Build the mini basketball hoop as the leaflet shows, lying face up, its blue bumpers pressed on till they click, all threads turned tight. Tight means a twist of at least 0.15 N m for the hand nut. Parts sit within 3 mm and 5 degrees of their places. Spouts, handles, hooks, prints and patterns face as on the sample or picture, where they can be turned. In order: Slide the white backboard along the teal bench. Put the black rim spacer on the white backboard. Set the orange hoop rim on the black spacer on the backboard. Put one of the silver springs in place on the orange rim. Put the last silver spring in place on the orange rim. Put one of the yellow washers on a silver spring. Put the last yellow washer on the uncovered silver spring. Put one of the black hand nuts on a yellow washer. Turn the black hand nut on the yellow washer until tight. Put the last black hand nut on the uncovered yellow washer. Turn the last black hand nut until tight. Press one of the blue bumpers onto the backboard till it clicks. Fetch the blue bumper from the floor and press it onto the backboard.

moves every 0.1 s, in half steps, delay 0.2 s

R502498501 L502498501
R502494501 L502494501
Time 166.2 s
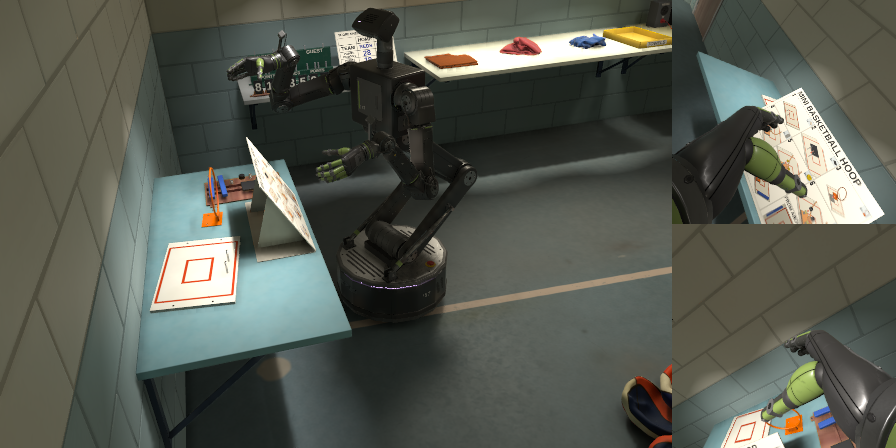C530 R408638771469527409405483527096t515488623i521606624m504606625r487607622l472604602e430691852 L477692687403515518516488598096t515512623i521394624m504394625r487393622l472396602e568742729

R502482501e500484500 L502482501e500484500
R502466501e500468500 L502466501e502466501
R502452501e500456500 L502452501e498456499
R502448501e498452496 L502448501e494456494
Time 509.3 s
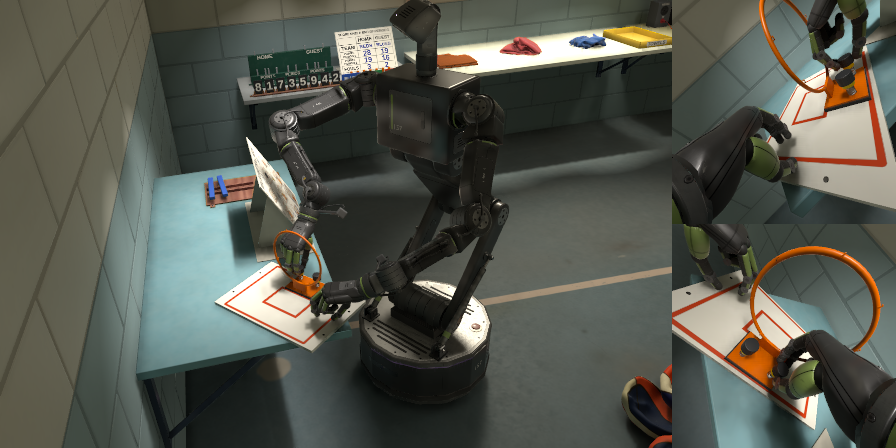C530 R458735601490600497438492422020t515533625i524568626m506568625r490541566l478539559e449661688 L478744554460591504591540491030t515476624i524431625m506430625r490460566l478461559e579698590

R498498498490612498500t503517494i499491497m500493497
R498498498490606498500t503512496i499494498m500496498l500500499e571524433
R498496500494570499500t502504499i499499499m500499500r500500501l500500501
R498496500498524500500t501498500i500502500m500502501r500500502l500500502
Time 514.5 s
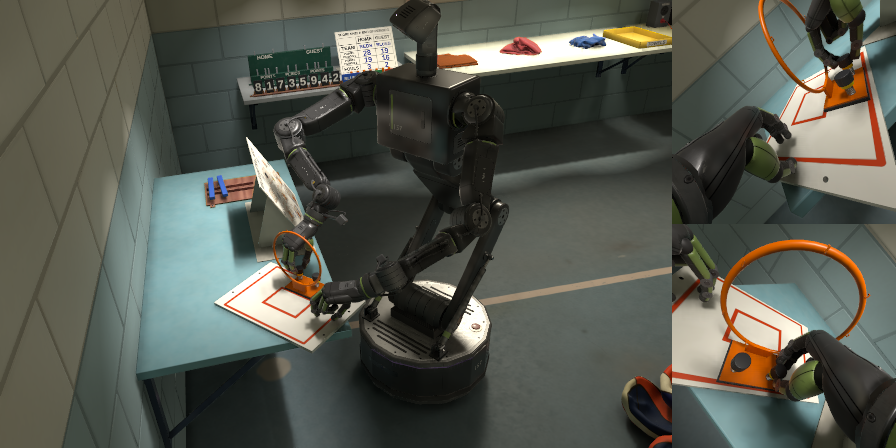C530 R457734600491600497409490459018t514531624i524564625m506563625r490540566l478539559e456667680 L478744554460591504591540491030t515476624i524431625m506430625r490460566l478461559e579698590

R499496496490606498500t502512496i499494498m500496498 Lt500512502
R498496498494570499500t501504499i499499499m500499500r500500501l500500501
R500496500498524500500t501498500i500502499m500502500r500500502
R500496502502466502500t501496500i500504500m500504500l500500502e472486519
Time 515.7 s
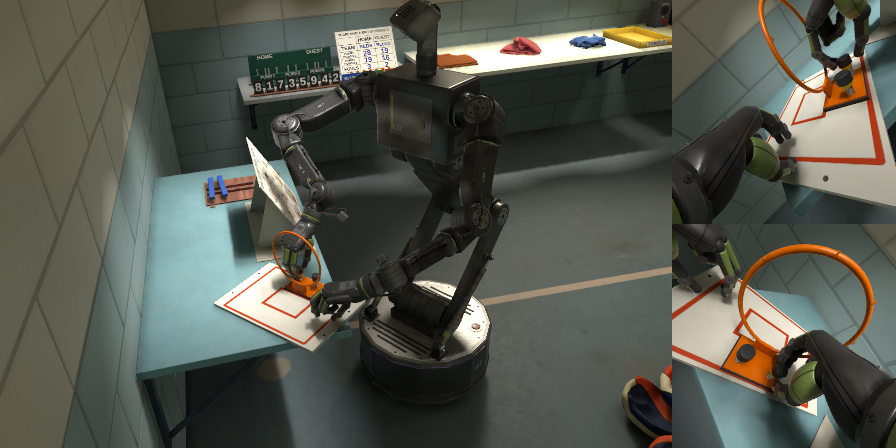C530 R457734600490599498449493414028t514526624i524568625m506568625r490540566l478539559e448660689 L478744554460591504591540491029t515475624i524431625m506430625r490460566l478461559e579698590

R498496500500478500500i500496500m500501500 Lt501512501
R500498500496538497500t500503501i500501500
R500500500492586497500e521544475
R500498498490606498500t500503500 Lt500512502
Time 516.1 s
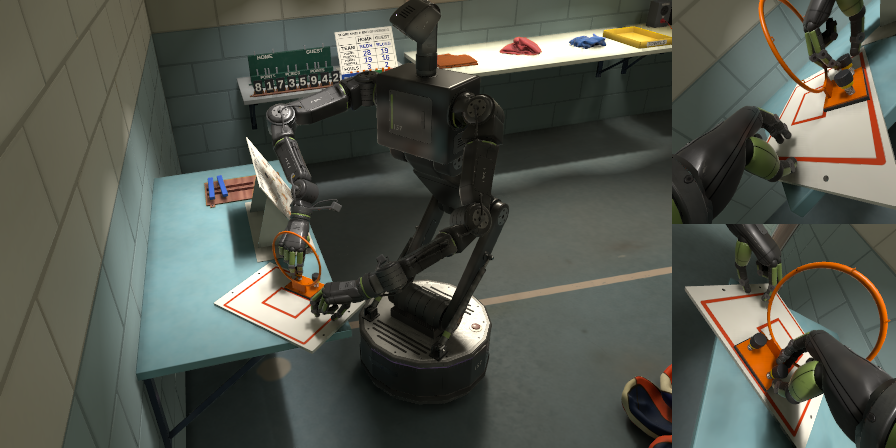C530 R457734600490599497466494406023t515530624i524566626m506569625r490540566l478539559e447658691 L478744554460591504591540491029t515475624i524431625m506430625r490460566l478461559e579698590

R502496498488610498500t500505500e545544439
R502498500488612498500t500505500
R500500500491612496500t501504499i500497500m500498500e566538424
R498500498491612496500t502509497i499494499m500495499r500500498l501500498
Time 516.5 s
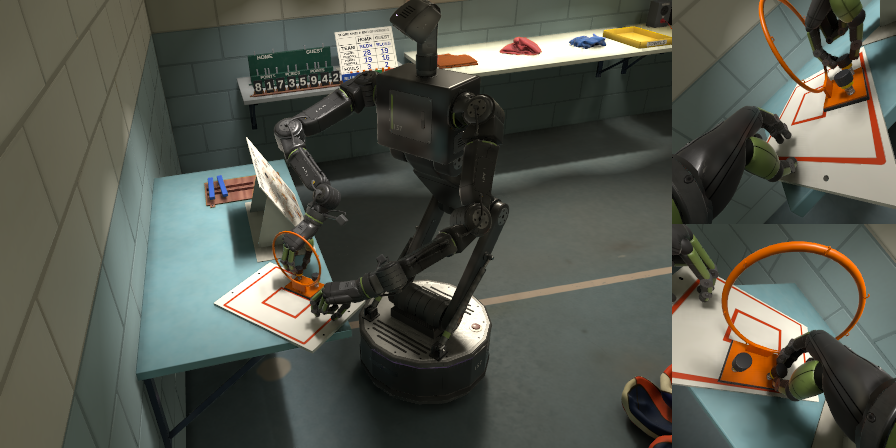C530 R457734600490599496409490460021t514532625i524568625m506569625r490540566l478539559e456667680 L478744554460591504591540491029t515475624i524431625m506430625r490460566l478461559e579698590

R499498496490604498500t502509497
R498498498494570499500t501504500i500500499m500501500r500500499l500500499
R498498500498524500500t501498501i500503500m500505501r500500501l499500501
R500496502504464503500t501496501i500505500m500507501e472486519 Lt500513501
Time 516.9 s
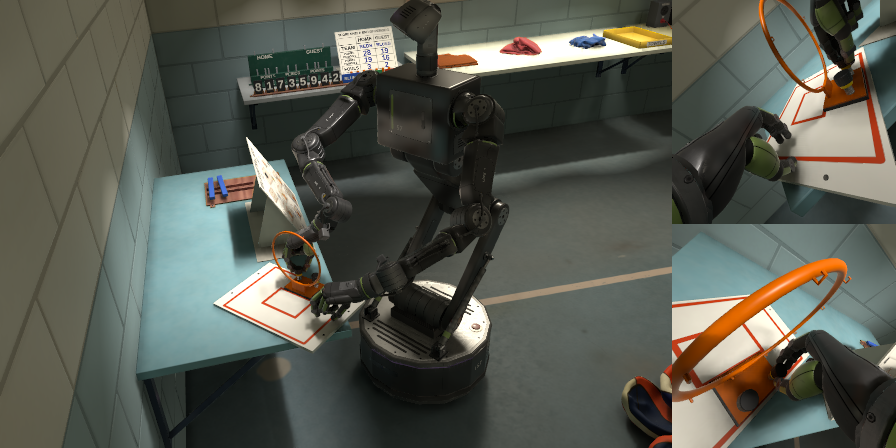C530 R458735600491600497404492528018t513533624i524567625m506566625r490540564l479539558e469673667 L478744554460591504591541491029t515474624i524431625m506430625r490460566l478461559e579698590

R499498504508416503500t501495500i500505500l500500501 Lt500514501
R501500506509394504500i500502500m500499500r500500501
R501500504511390504500t501494500i500498500e431462571
R500498502511390504500t501496500
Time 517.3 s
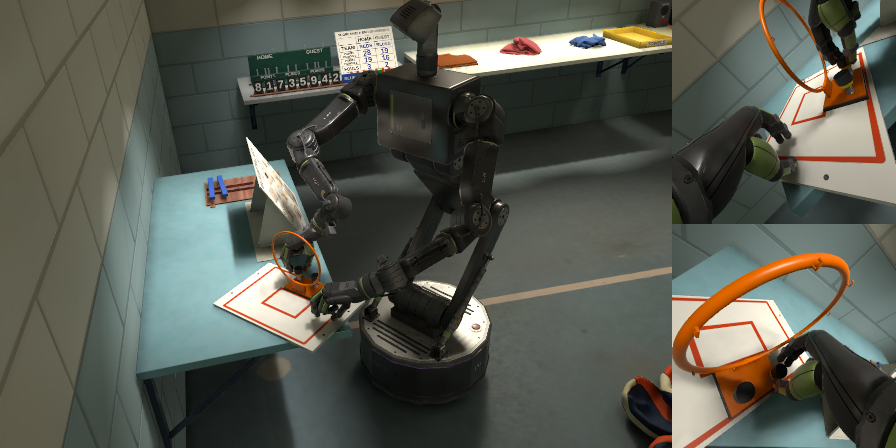C530 R457734600490599497403490480028t514529625i524572625m506572626r490540566l478539559e460670676 L478744554460591504591541491029t515475624i524431625m506430625r490460566l478461559e579698590

R500498500512390502500
R500498500510390502500i500499500e457454559 Lt499513501
R500498500508396501500t501507499i500495500m500495500
R498496500504432501500m500499500 Lt499513502
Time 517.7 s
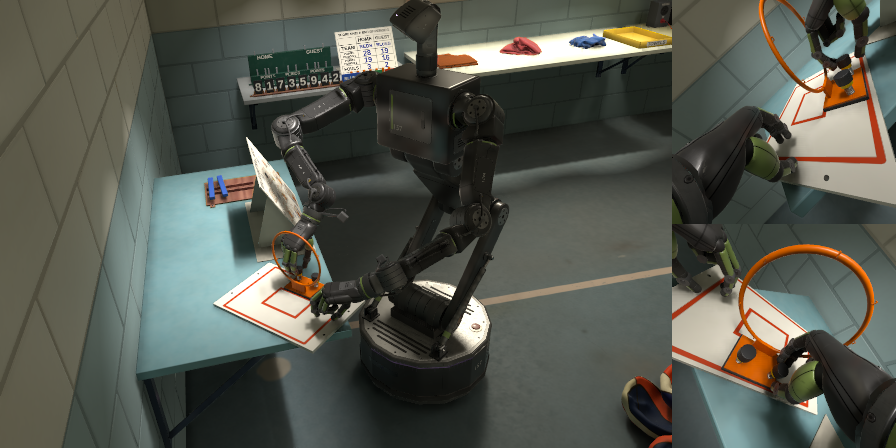C530 R457734600489599498449493414030t514525625i524569625m506569625r490540566l478539559e448661689 L478744554460591504591541491030t515475624i524431625m506430625r490460566l478461559e579698590

R498496498500478500500i500495500
R502498500496536497500t500504500i500500499e508518491
R502498500492584497500i500501500m500501500 Lt499512501
R500498498491608496500t500503500e535548453
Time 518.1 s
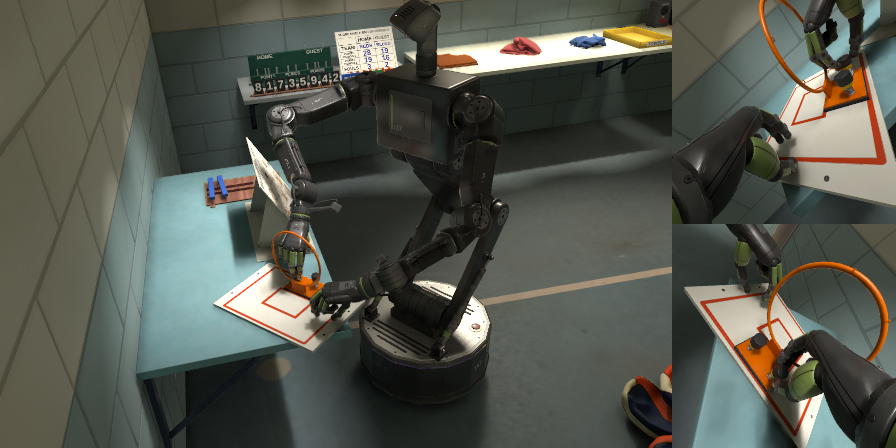C530 R457734600490599497473494404021t515531624i524565626m506568626r490540566l478539559e446656692 L478744554460591504591540491030t515475624i524431625m506430625r490460566l478461559e579698590

R500498500489612496500t500504500
R502498500490612498500t500500499i500499500m500499500e555538431
R502500500490612498500t501506498i499495499m500496499r500500499l501500500
R500498498490612498500t502513496i499492498m500493498r500500497l501500498
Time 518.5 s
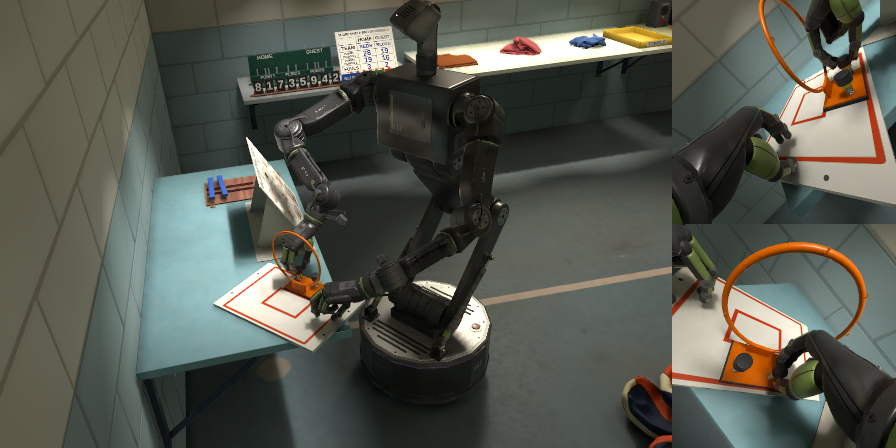C530 R457734600491600497409490460020t515533625i524568626m506569626r490540566l478539559e456668680 L478744554460591504591540491029t515475624i524431625m506430625r490460566l478461559e579698590

R498498498492604497500t502512497i499493498r500500498e575522430
R498498500496568497500t501503500i500499500m500501500r500500501l499500500
R498498502498530500500t500498500i500503500m500504500
Rt500495500i500505500m500506501
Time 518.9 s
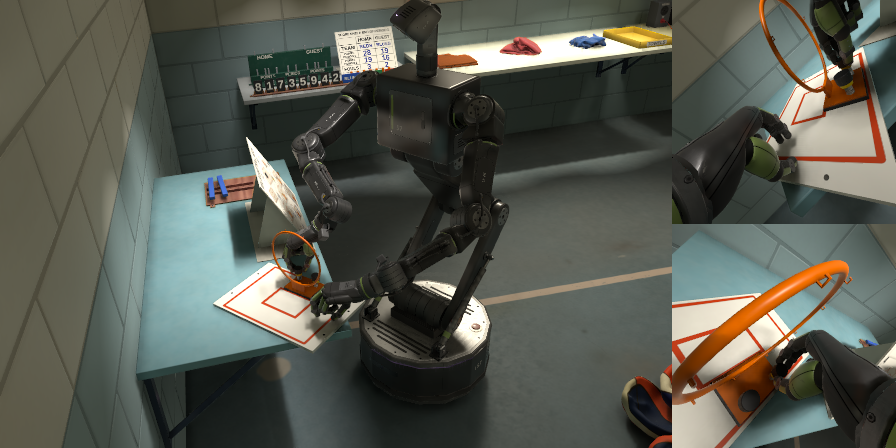C530 R458734600491600497404492526017t514534624i524566626m506565625r490540564l479539557e467673669 L478744554460591504591541491029t516475624i524431625m506430625r490460566l478461559e579698590

Ri500505500l500500501
Ri500502500m500500501
Rt500496500 Lt498513502
R500498500500494500500t501496500i500498500m500498500l501500500
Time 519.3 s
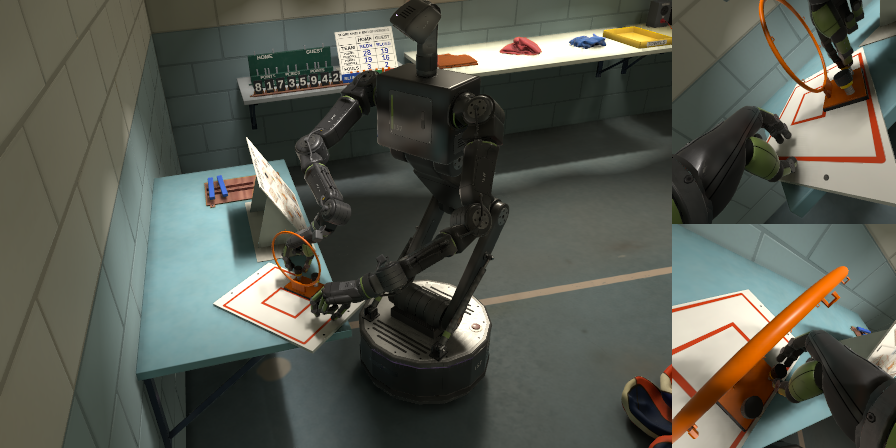C530 R457734600491600497406492532027t514529624i524571626m506571626r490540566l478539559e470673666 L478744554460591504591541491029t515475624i524431625m506430625r490460566l478461559e579698590

R500498500502464502500m500499499
R498500502506430503500
R497500504508414503500i499499500e440478554 Lt498514501
R498500502508412503500
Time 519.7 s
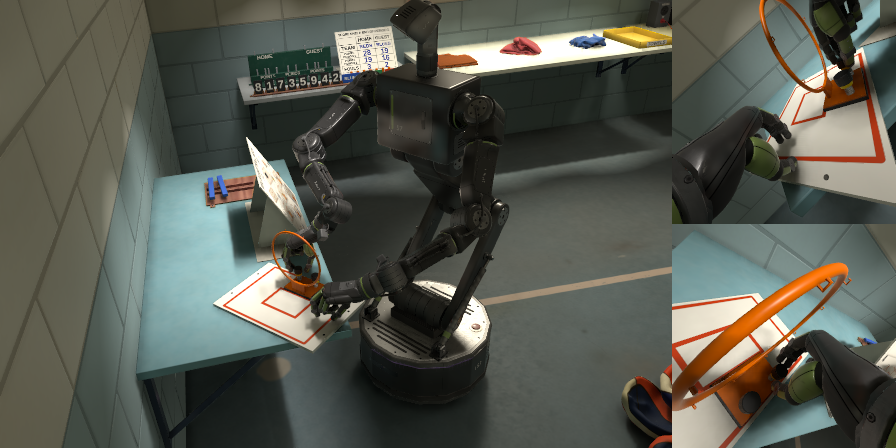C530 R457734599490599497401491506029t515525624i524569626m506569625r490540566l478539559e465672671 L478744554460591504591541491029t515474624i524431625m506430625r490460566l478461559e579698590

R498498502508412501500
R500500502510412502500e451468556 Lt498514501
R500498500508412503500
R500498500508410503500
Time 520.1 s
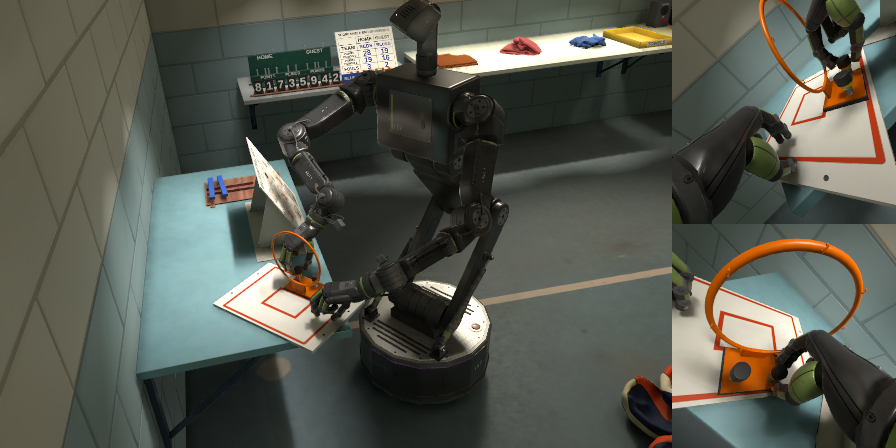C530 R456735600490599497414490450029t515525624i523569626m506569625r490540566l479539559e456668680 L478744554460591504591541491029t515475624i524431625m506430625r490460566l478461559e579698590

R500498502508412501500e468458541 Lt499514501
R500498502508418501500t500505500i500494500m500495500
R498498500504446501500
R498496498500478500500i500494500
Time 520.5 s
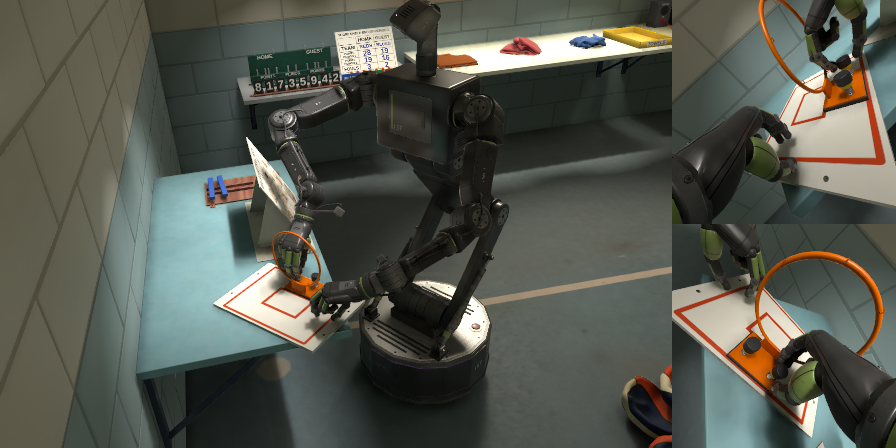C530 R456735600490599497470494405027t515526624i523568626m506568625r490540566l479539559e447658691 L478744554460591504591541491030t515475624i524431625m506430625r490460566l478461559e579698590

R500498500500494500500t500504500i500500499m500495500
R502498500500504500500t500504500m500495500
R502498500496542497500t500500499i500496499m500499500
R502500500492586497500t501508497i499491498m500496497r500500499l500500499e520544479
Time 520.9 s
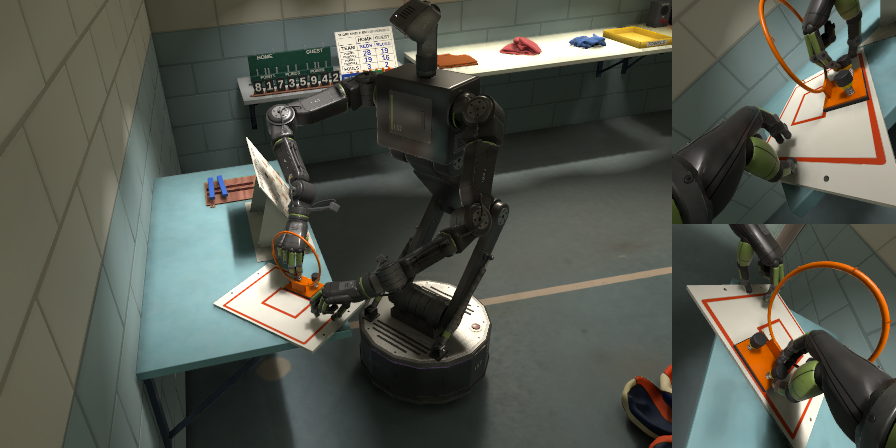C530 R456734599490599497478494403019t515530625i524566625m507563626r490540566l479539559e446656692 L478744554460591504591541491030t515476624i524431625m506430625r490460566l478461559e579698590

R502500500491608496500t502516495i499488498m499492496r500500497l500500497 Lt499513501
R502498500489612496500t503523492i498486496m499489495l501500497e545546441
R502498500488612498500r500500497
R502498498490612498500t504523492i497486496r500500497l501501498e564532424 Lt499512502
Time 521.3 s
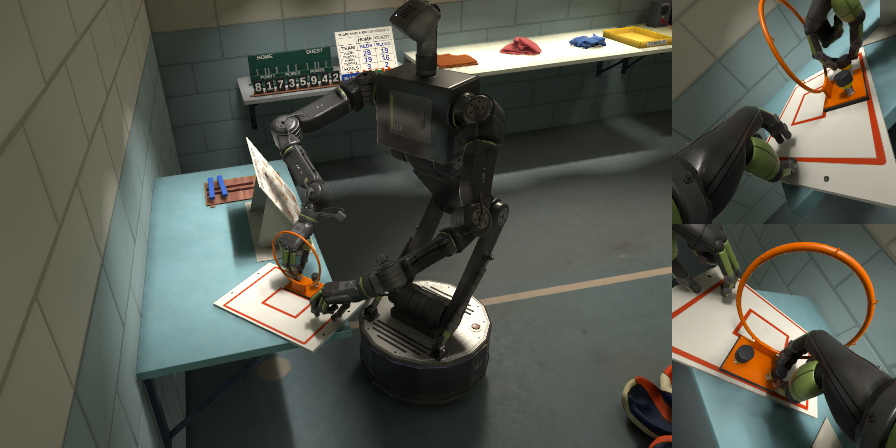C530 R456735600491600497427491433016t514531624i524563626m506562624r490540564l478539557e450664688 L478744554460591504591540491030t515476624i524431625m506430625r490460566l478461559e579698590

R501496496490612498500l501501498
R499496496490604498500r500500497l500500498
R498498498494566499500i498487495r500500497l500500498
R500498500498526500500 Lt500513501
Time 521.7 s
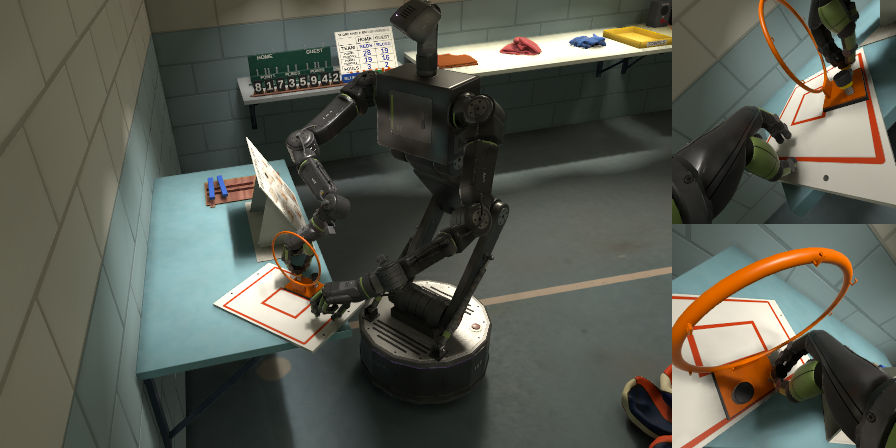C530 R457735600491600497402492516015t513532624i524562626m506560624r490540561l479540554e467673670 L478744554460591504591541491029t515475624i524431625m506430625r490460566l478461559e579698590

Rt506523492m500492497r500501497l500501498
hold
hold
hold
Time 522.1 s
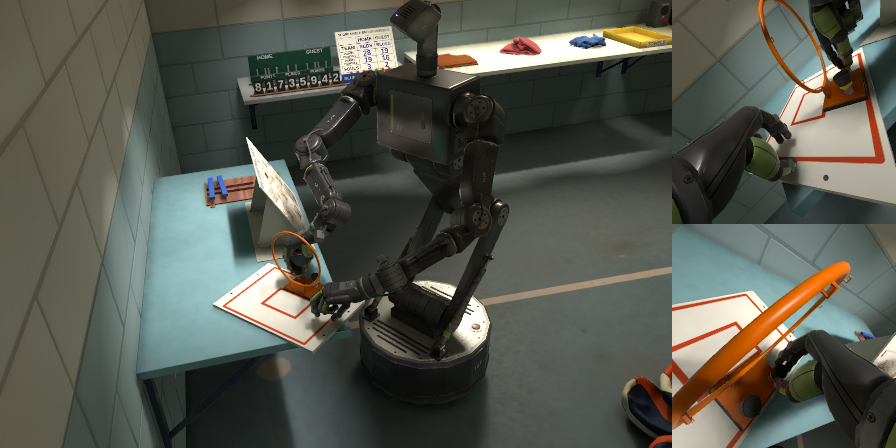C530 R457735599491600497404492527014t514532624i525563626m506560624r490540557l479541552e470673667 L478744554460591504591541491029t515475624i524431625m506430625r490460566l478461559e579698590

R498496500500504500500t503512497i498492498m500496499 Lt500514501
R498496498500500500500t499500500i500499500m500499500
R498496500504460503500t500498500i500502500m500502500e469488523
R502498502508414503500t500496500i500504500m500504500
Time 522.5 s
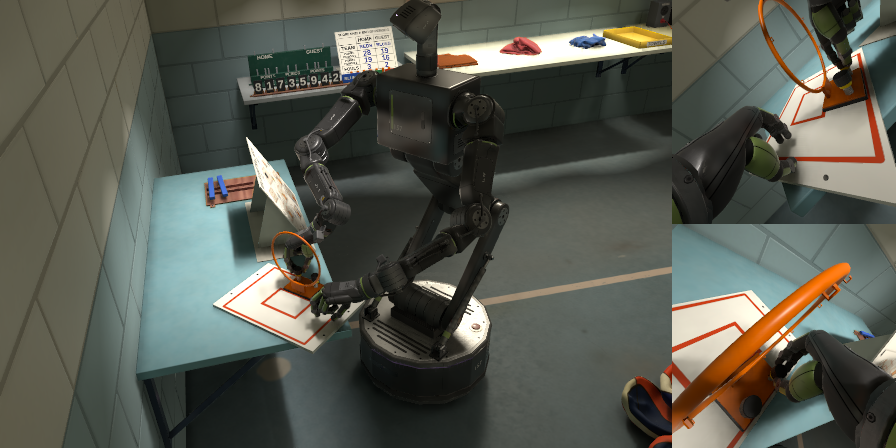C530 R457735599491600497404492528016t513531624i524563626m505561625r490541557l479541552e470673667 L478744554460591504591541491029t515475624i524431625m506430625r490460566l478461559e579698590

R502498502509392504500t501495500i500507500m500507500r500500502l500499502
R502500502509390504500t501495500i499505499m501507500l500499504e430464573 Lt500513502
R500498502509390504500t501497500i499502499r500500505l500499503
R500498502510390502500t501499500m501501500l501498503
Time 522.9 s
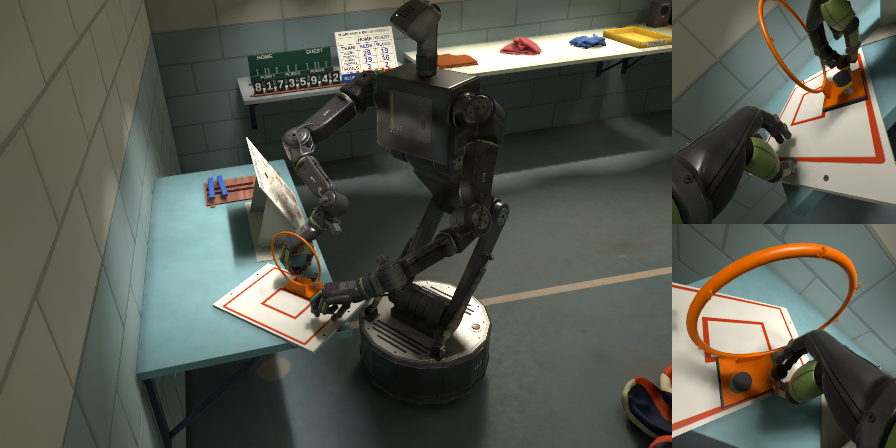C530 R456734599490599497410489459028t514526624i524569626m506568625r490540559l478540554e456668680 L478744554460591504591541491030t515476624i524431625m506430625r490460566l478461559e579698590

R500500502510392502500i500499500l501498503e460458554
R500500502510398502500t501505500i500496500m500496500r500500505l500500504
R498498500506432501500m500496500
R498496500500472500500i500495500m500496500l500501502
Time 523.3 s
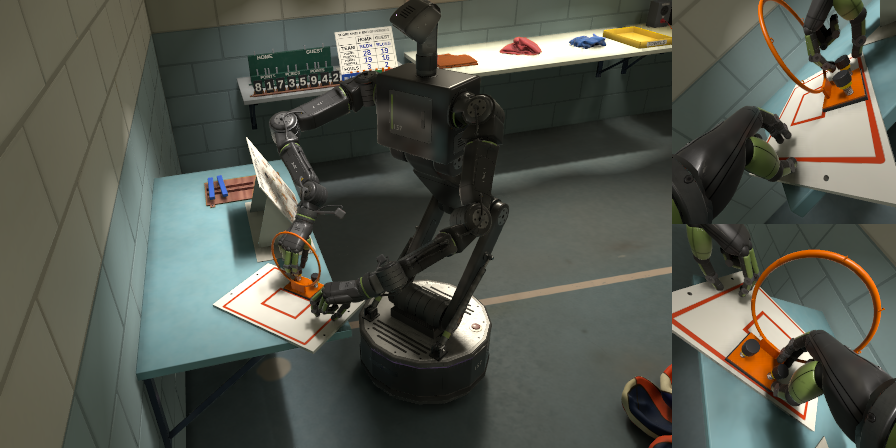C530 R456735599490599497459493409029t514525624i524569625m507569625r491540562l479538557e449661690 L478744554460591504591540491030t515475624i524431625m506430625r490460566l478461559e579698590

R500498500500490500500t500504500i500495500m500495500
R500500500500500500500t500503500i500495500m500501500
R502500500496536497500t500503500i500501500m500501500e508520491 Lt500512501
R500500500492580497500t500507498i499496499m500496498r500500499l500500499
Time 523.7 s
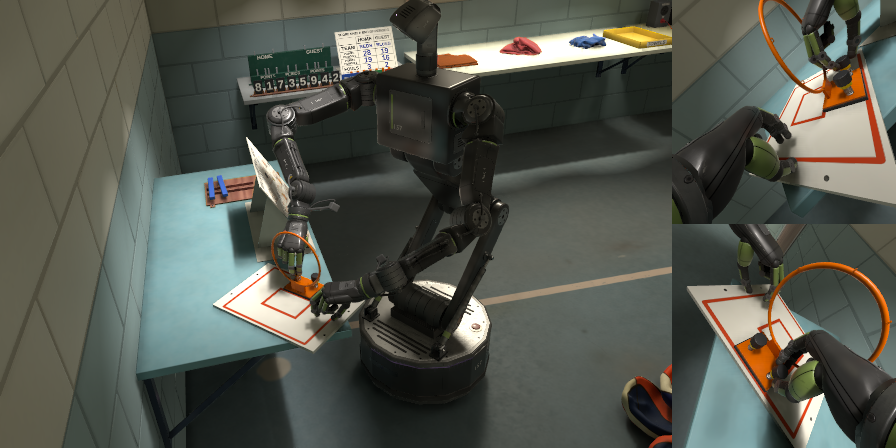C530 R456734599490599497481495402020t515530624i524564626m507565626r491540566l479539560e446657692 L478744554460591504591540491030t515476624i524431625m506430625r490460566l478461559e579698590

R500500500491602496500t502515495i498492497m499491497r500500497l500500497e529546463
R502498500491610496500t503522491i498487495m499487495l501500497
R502498500490612498500i498487496r499500497
R502496500490612498500t503521492i498487496r499500497l501501498e564536426
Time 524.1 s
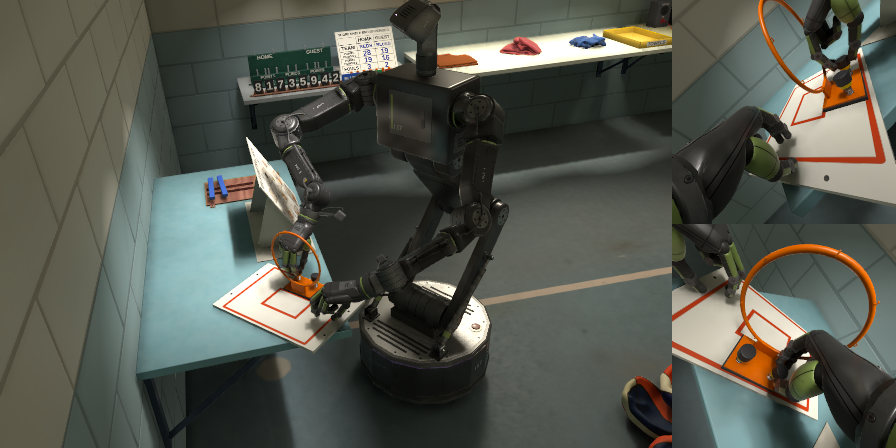C530 R456735599491600497430491429017t514532624i524563625m506564625r491540564l479539558e450663688 L478744554460591504591540491030t515475624i524431625m506430625r490460566l478461559e579698590

R500496498490610498500l500500498
R498496498490606498500r500500497l500500498
R498496500494572499500t504521492m500490496r500501497l500500498
R500496502498530500500e523498476
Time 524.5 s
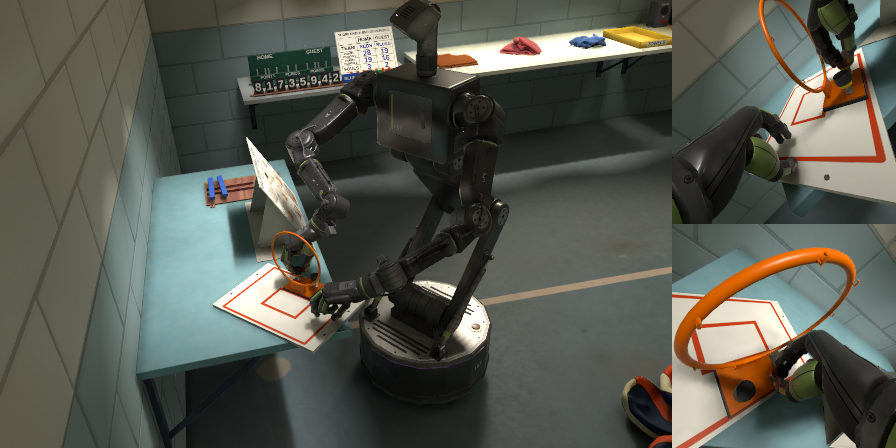C530 R457735599491600497401492514015t514533623i524562625m506563625r490540561l479540555e467673670 L478744554460591504591541491029t516475624i524431625m506430625r490460566l478461559e579698590

R500496502r500501497l500501498
hold
R500496502500500500500
Rr500501498l500501499
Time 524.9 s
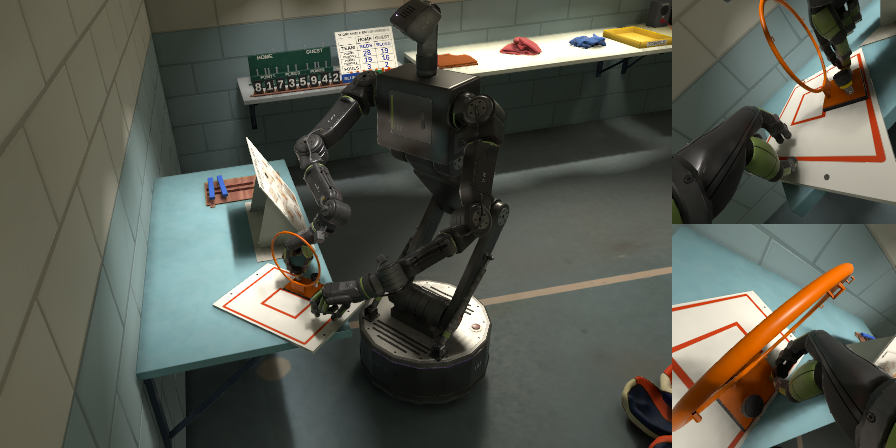C530 R457735599491600497404492527015t514533623i524563625m506563625r490541558l478540553e470673667 L478744554460591504591541491029t516475624i524431625m506430625r490460566l478461559e579698590

R498496502500502500500t503513496i499492498m500494498r500501499
R498496502498506500500t500502500i500499500m500499500r500500501l500500501
R498496502500494500500t500498500i500502500m500502500r500499501l500499501 Lt498513501
R500496502504456503500t500497500i500504500m500504500
R501498504506424503500t500497500i500505500m500505500
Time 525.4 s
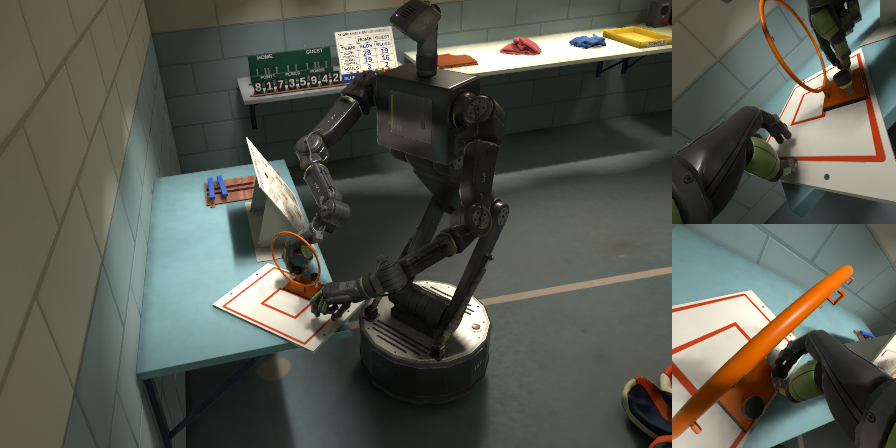C530 R457735599491600497405492529017t514531624i525563626m506563625r490542557l478541552e470673667 L478744554460591504591541491029t516475624i524431625m506430625r490460566l478461559e579698590

R501500504508414503500m500503500e439478558
R500500502508412503500t500498500m500501500r500500501l501500501 Lt498513502
R500498502508412501500t501498500i499501500r500499504l501499503
R500500502508412501500t501498500l501498503e454470555
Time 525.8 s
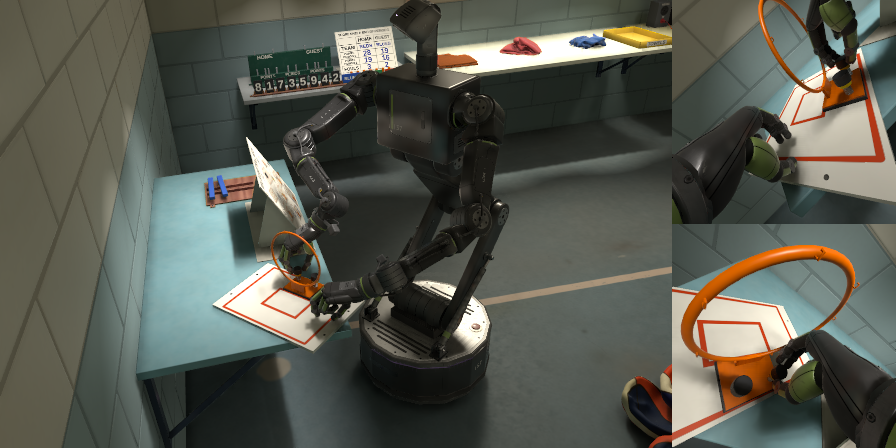C530 R456734599490599497404489475025t514528624i525568626m506568625r490541558l478540553e460671676 L478744554460591504591541491029t515475624i524431625m506430625r490460566l478461559e579698590

R500498500508412503500t501498500m500501500r500498503l501498503
R500498500508412503500r500500502l501499503
R500500502508412501500r500500502e474460532
R498498502506424501500t500504500i500494499m500496500r500501504l500501503 Lt499513501
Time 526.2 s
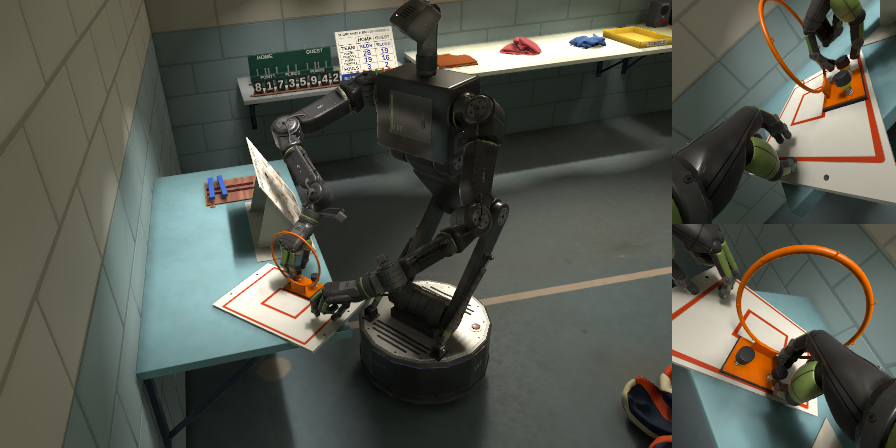C530 R456734599490599497440491421028t515526624i524569626m506568625r490539562l479538556e450664687 L478744554460591504591541491029t515475624i524431625m506430625r490460566l478461559e579698590

R498496500502456500500
R500498498500484500500m500496500
R500500500502496500500t500503500i500501500m500496500
R500500502500512498500t500503500m500501500
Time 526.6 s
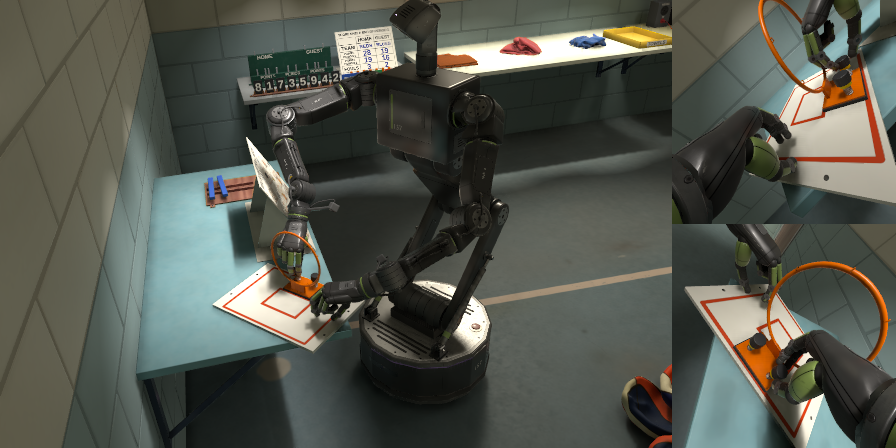C530 R456734599490599496480494402021t515529624i524564625m506565625r490540566l479539559e446657692 L478744554460591504591540491029t515475624i524431625m506430625r490460566l478461559e579698590

R500500500496554497500e509528494
R502498500492590497500t500501500i500499500m500498500
R504496499488606498500t501508498i499494499m500494499r500500498l500500499e535548453
R502498498488612498500t502517494i499490497m500490496r500500497l500500497
